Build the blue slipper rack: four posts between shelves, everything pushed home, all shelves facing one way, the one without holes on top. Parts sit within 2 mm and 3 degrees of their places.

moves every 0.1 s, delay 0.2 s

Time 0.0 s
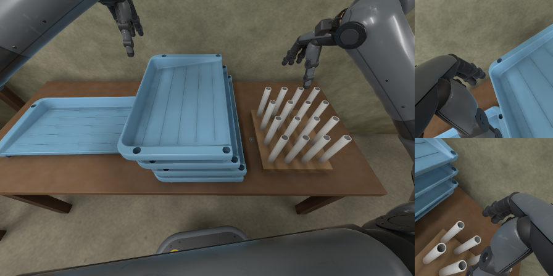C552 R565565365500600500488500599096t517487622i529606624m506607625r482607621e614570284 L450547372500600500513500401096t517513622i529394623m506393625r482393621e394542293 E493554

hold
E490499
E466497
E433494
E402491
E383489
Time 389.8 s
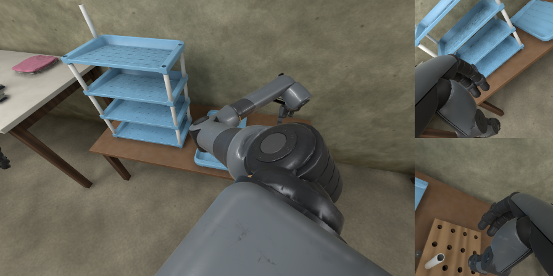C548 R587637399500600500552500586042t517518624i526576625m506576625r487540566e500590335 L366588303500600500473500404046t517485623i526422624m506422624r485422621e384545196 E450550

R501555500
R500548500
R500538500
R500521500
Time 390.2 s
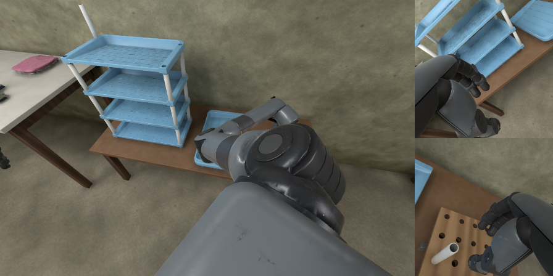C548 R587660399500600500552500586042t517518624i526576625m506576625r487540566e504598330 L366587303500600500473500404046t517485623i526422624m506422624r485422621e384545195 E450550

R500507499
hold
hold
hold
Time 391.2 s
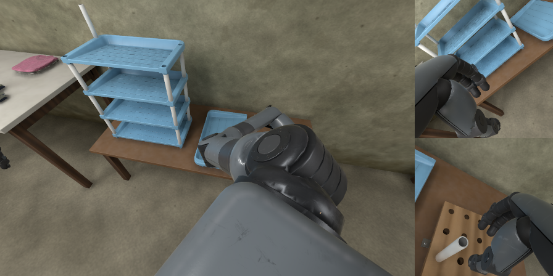C548 R587666399500600500552500586042t517518624i526576625m506576625r487540566e506599329 L366587303500600500473500404046t517485623i526422624m506422624r485422621e384545196 E450550

hold
R496508504500501500500
R492516508
R492523507500501500500
R495525505
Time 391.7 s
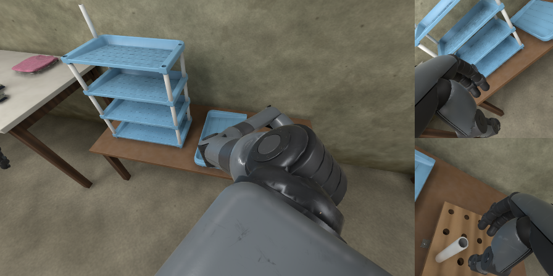C548 R586668400500600500552500585042t517518624i526576625m506576625r487540566e506600329 L366587303500600500473500404046t517485623i526422624m506422624r485422621e384545196 E450550

R498526502e509503500
R500526500t500503500i500498500m500497500
R500525500t500508500i499492500m500492500
R500522500t500512500i499489500m500488500
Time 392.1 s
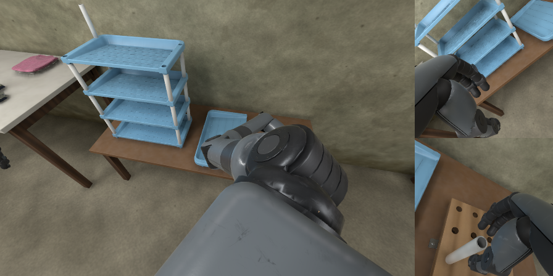C548 R584679402500600500553500585042t517518624i526576625m506576625r487540566e510601329 L366588303500600500473500404046t517485623i526422624m506422624r485422621e384545196 E450550

R500512500t500511500i499488500m500488500
Rt500505499i500498499m500497499
Rt502521493i499489497m500490496r500500498
Rt505538482i498480493m500482491r500500497
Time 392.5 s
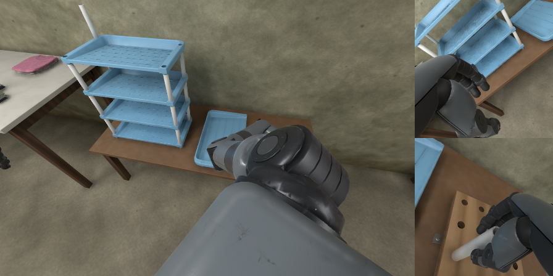C548 R584687402500600500553500585018t517529624i525564625m506563625r487540566e513603328 L366588303500600500473500404046t517485623i526422624m506422624r485422621e384545195 E450550

Rt507546472i498473489m500476487
Ri498474488r500500497
Rt508543474i498474488m500476487r500500497
Rt508540477i498475489m500477488
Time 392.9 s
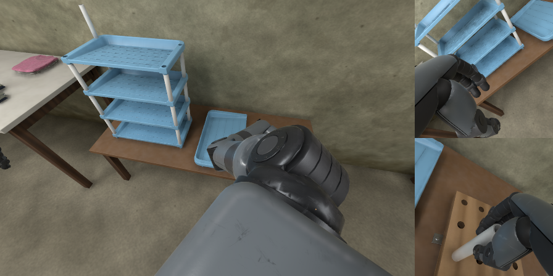C548 R584687402500600501553500585012t516534622i525563624m506562624r487540564e513603328 L366588303500600500473500404046t517485623i526422624m506422624r485422621e384545196 E450550

Rt507535482i498478491m500480490r500500497
R500498500t506531485i498482493m500483492
R500489500t505527488i499484494m500485493r500501497
R500478500t505530486i498481493m500483492
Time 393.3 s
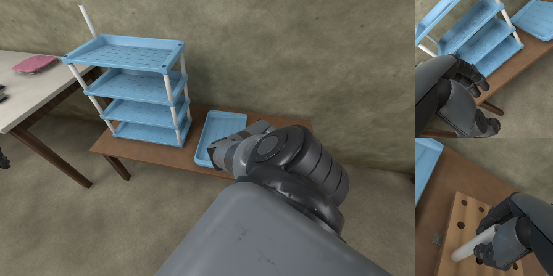C548 R584687402500600501553499585012t516534622i525563624m506562624r487540560e513603328 L366588303500600500473500404046t517485623i526422624m506422624r485422621e384545196 E450550

R499466500t507542475i498473488m500477487
R500457499t508544473m500476487r500501499e482488506
R500450500t508545472i498471487m500474486e482485509
R500446500r500501499e484484509
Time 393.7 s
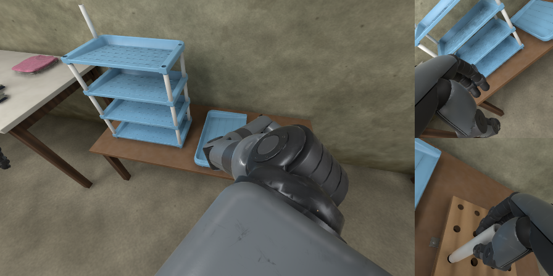C548 R584675402500600501553499585012t516534622i525563624m506562624r487541558e506600329 L366588303500600500473500404046t517485623i526422624m506422624r485422621e384545196 E450550

R500445500e486484509
R501445500e489483510
R501445500e491483511
R501444500e493482512
